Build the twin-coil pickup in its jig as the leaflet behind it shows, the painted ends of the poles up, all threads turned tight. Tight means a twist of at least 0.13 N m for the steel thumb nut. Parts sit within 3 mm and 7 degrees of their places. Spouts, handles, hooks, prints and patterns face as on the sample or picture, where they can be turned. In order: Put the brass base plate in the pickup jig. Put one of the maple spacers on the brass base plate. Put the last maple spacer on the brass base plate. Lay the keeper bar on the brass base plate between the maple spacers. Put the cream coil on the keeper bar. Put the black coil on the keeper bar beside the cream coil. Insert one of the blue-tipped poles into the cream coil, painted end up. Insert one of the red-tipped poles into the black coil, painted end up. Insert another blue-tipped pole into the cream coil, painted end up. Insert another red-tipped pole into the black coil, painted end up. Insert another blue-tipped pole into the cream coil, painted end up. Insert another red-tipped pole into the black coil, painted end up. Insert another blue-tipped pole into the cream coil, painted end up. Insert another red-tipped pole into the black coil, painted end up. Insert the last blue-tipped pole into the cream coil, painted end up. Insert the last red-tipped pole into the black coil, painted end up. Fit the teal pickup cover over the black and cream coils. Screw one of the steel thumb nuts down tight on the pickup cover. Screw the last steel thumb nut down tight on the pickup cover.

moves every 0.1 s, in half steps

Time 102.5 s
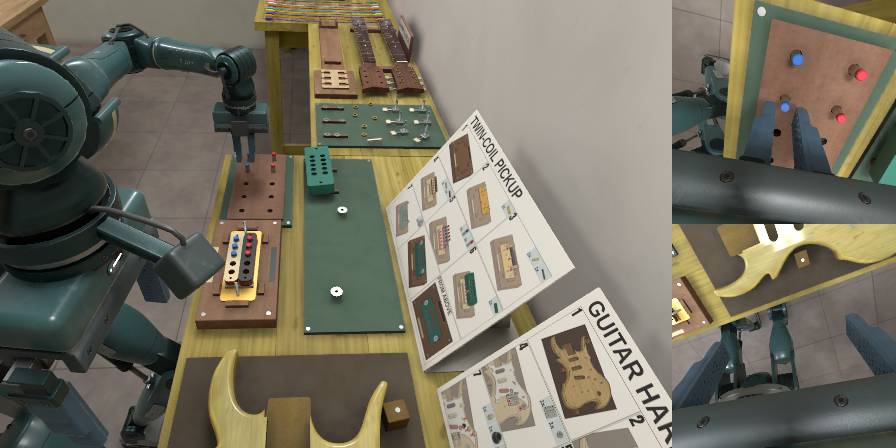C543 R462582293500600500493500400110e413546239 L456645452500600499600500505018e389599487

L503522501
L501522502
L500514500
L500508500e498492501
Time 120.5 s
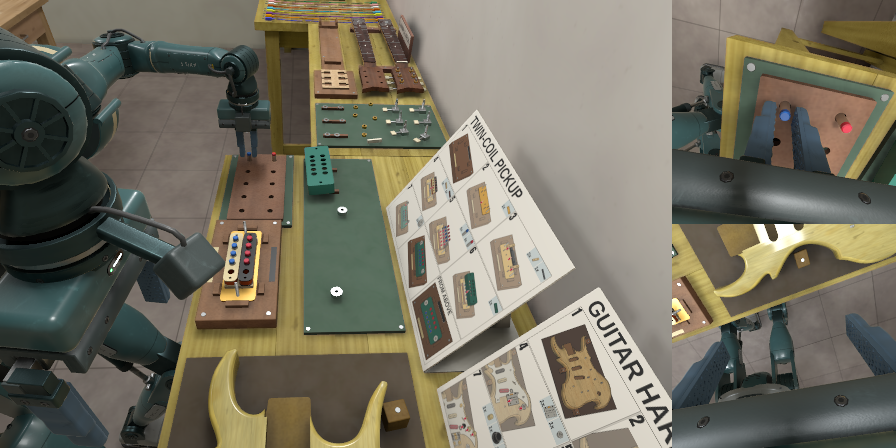C543 R462582293500600500493500400110e413546239 L455649464500600500600500505012e384602486

hold
hold
hold
hold
L500488500
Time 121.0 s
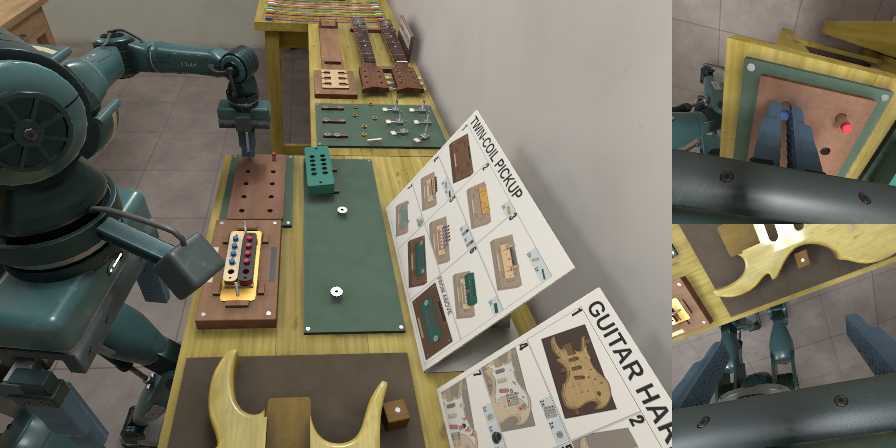C543 R462582293500600500493500400110e413546239 L455649464500600500600500505008e384602486

L502466499
L502444481
L504432452
L506438422
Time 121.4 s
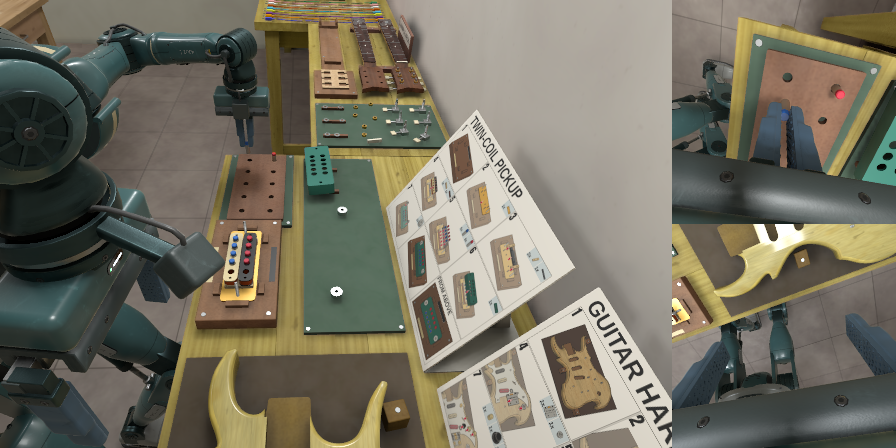C543 R462582293500600500493500400110e413546239 L456638458500600500600500505008e387600487

L507462400
L507486389
L509496384
L509500384
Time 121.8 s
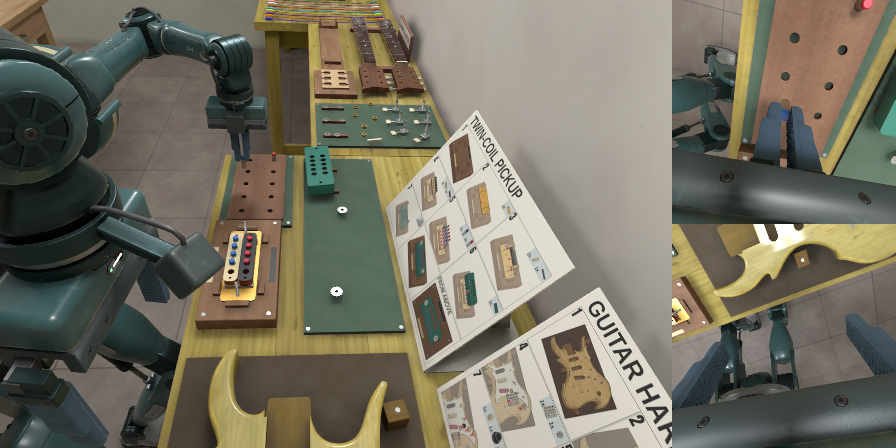C543 R462582293500600500493500400110e413546239 L457634434500600500600500505008e402590487

L510500381e599430477
L509500384
L509498386
L510500383
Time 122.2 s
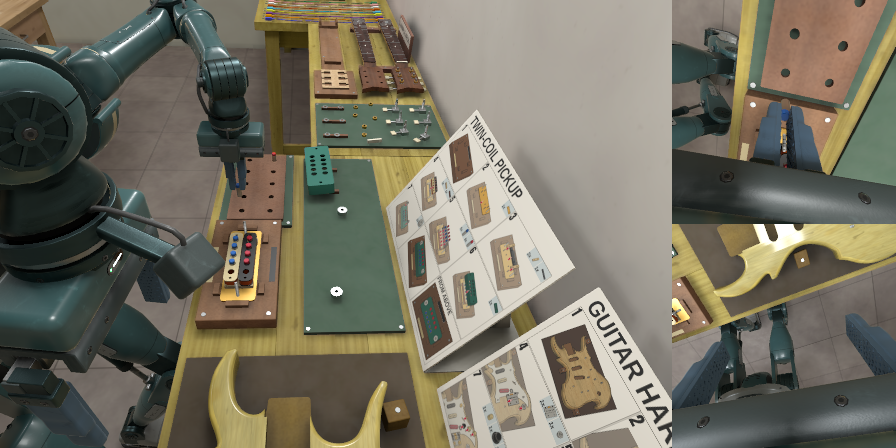C543 R462582293500600500493500400110e413546239 L458634410499600500600501505008e423576480

L510500381
L510500383499500498500e600446410
L510500381e595454399
L510500383e583462394
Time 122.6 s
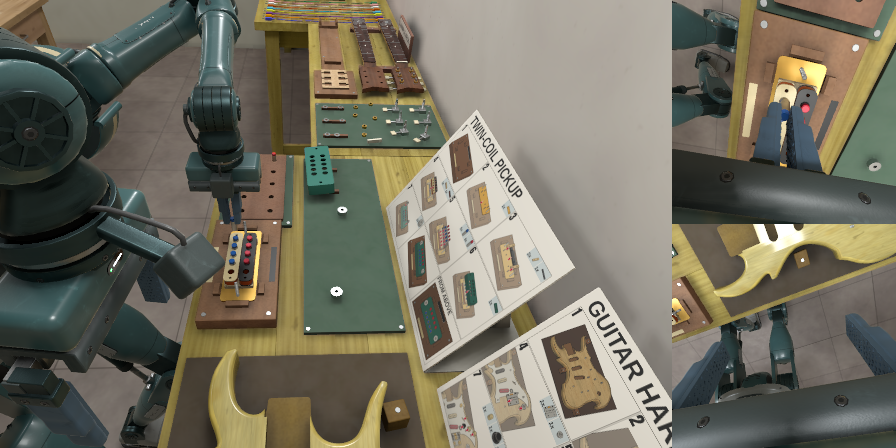C543 R462582293500600500493500400110e413546239 L460634386500600501600500505008e445565462

L510502383e573472394
L511508403e554484407
L506518436
L505520467
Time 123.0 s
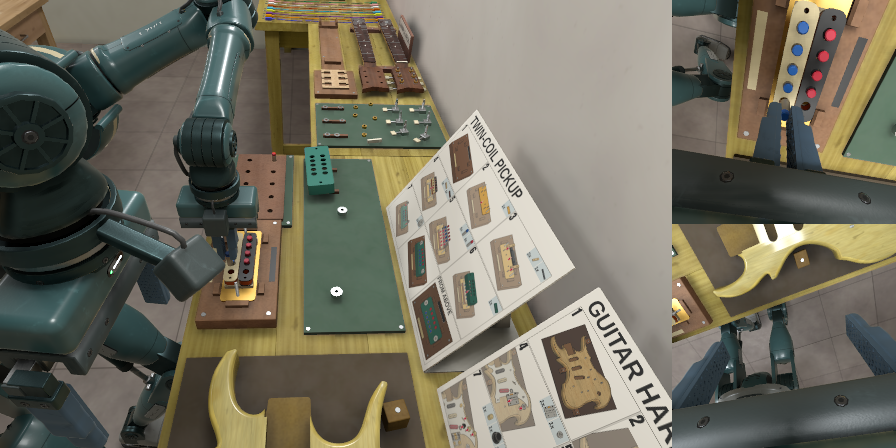C543 R462582293500600500493500400110e413546239 L461637369499600500600501505008e457561443

hold
hold
hold
hold
L500504500
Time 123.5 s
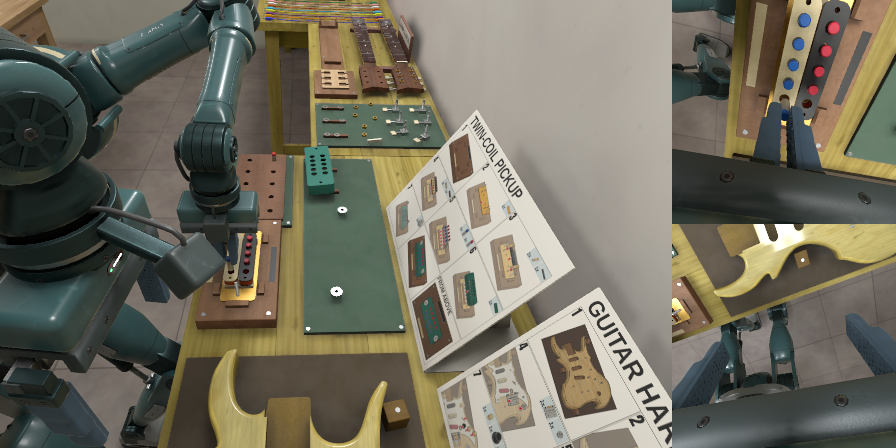C543 R462582293500600500493500400110e413546239 L461638369500600500600500505008e458562441

L500510500
L498512501
L500512500
L500516500
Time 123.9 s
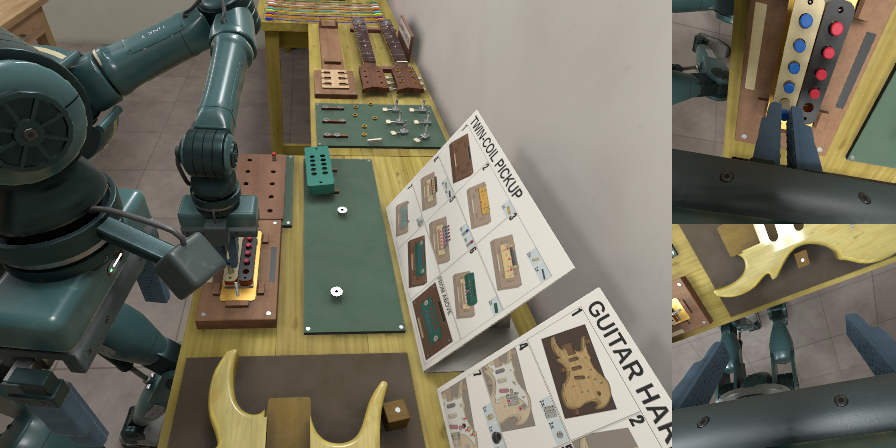C543 R462582293500600500493500400110e413546239 L461640369500600500600500505008e458563441

L500522500
L500518500
hold
hold
hold
